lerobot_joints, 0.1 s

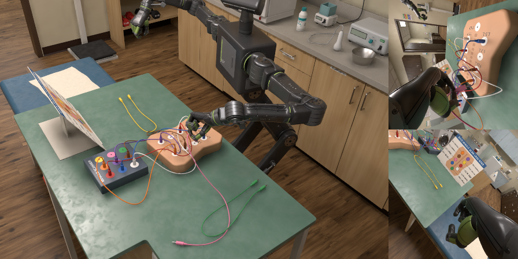R joints 82 90 -60 101 110 -78 -23, 403 -429 1109, -1 1 -100, 81 58 0, 11, tips 17 28 107, 17 66 108, 6 43 74, -10 40 66, -21 39 60. L joints 94 100 -88 114 122 -48 -96, 428 389 1063, 70 7 -72, -9 100 0, 0, tips 17 -37 107, 19 -51 108, 7 -45 63, -10 -43 56, -22 -42 51. Torso joints 429. Base. Camera 806 1438 1989, -28 -73 -62, -94 35 1
{"right_j1.pos": 81.9, "right_j2.pos": 90.3, "right_j3.pos": -59.9, "right_j4.pos": 100.6, "right_j5.pos": 109.5, "right_j6.pos": -77.7, "right_j7.pos": -22.9, "right_grip.pos": 12, "right_thumb_x.pos": 17.2, "right_thumb_y.pos": 28.4, "right_thumb_z.pos": 106.7, "right_index_x.pos": 17.5, "right_index_y.pos": 66.0, "right_index_z.pos": 107.7, "right_middle_x.pos": 6.1, "right_middle_y.pos": 43.4, "right_middle_z.pos": 74.0, "right_ring_x.pos": -9.9, "right_ring_y.pos": 40.4, "right_ring_z.pos": 66.3, "right_little_x.pos": -21.0, "right_little_y.pos": 39.1, "right_little_z.pos": 59.6, "left_j1.pos": 93.8, "left_j2.pos": 99.7, "left_j3.pos": -88.1, "left_j4.pos": 114.3, "left_j5.pos": 122.1, "left_j6.pos": -47.8, "left_j7.pos": -96.4, "left_grip.pos": 0, "left_thumb_x.pos": 17.0, "left_thumb_y.pos": -37.2, "left_thumb_z.pos": 106.7, "left_index_x.pos": 19.2, "left_index_y.pos": -51.2, "left_index_z.pos": 107.9, "left_middle_x.pos": 6.6, "left_middle_y.pos": -44.7, "left_middle_z.pos": 62.6, "left_ring_x.pos": -9.8, "left_ring_y.pos": -42.9, "left_ring_z.pos": 56.2, "left_little_x.pos": -21.8, "left_little_y.pos": -41.9, "left_little_z.pos": 50.6, "t1.pos": 429.3, "forward.pos": 0.0, "left.pos": 0.0, "turn_left.pos": 0.0}

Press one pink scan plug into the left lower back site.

{"right_j1.pos": 81.9, "right_j2.pos": 90.3, "right_j3.pos": -59.9, "right_j4.pos": 100.6, "right_j5.pos": 109.5, "right_j6.pos": -77.6, "right_j7.pos": -22.9, "right_grip.pos": 12, "right_thumb_x.pos": 17.1, "right_thumb_y.pos": 28.1, "right_thumb_z.pos": 106.4, "right_index_x.pos": 17.1, "right_index_y.pos": 66.5, "right_index_z.pos": 107.7, "right_middle_x.pos": 5.8, "right_middle_y.pos": 43.8, "right_middle_z.pos": 73.5, "right_ring_x.pos": -9.9, "right_ring_y.pos": 40.4, "right_ring_z.pos": 66.2, "right_little_x.pos": -21.2, "right_little_y.pos": 39.2, "right_little_z.pos": 59.5, "left_j1.pos": 94.6, "left_j2.pos": 99.7, "left_j3.pos": -91.2, "left_j4.pos": 115.3, "left_j5.pos": 132.6, "left_j6.pos": -49.4, "left_j7.pos": -113.9, "left_grip.pos": 0, "left_thumb_x.pos": 19.2, "left_thumb_y.pos": -51.9, "left_thumb_z.pos": 98.6, "left_index_x.pos": 22.3, "left_index_y.pos": -38.2, "left_index_z.pos": 98.9, "left_middle_x.pos": 6.6, "left_middle_y.pos": -44.7, "left_middle_z.pos": 62.6, "left_ring_x.pos": -9.9, "left_ring_y.pos": -43.1, "left_ring_z.pos": 56.1, "left_little_x.pos": -21.5, "left_little_y.pos": -42.0, "left_little_z.pos": 50.5, "t1.pos": 429.3, "forward.pos": 0.0, "left.pos": 0.0, "turn_left.pos": 0.0}
